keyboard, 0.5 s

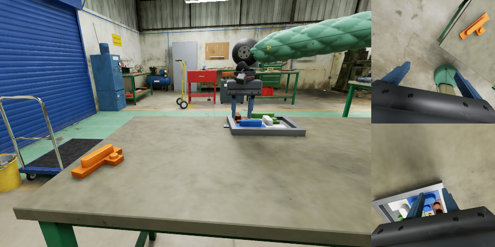R 197 183 631, 0 100 0, -99 0 17, 43. L -364 24 243, 0 100 0, 97 0 26, 110. Camera 262, -1 32 95, 100 3 0

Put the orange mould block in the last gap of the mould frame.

R> a107 s44 e3
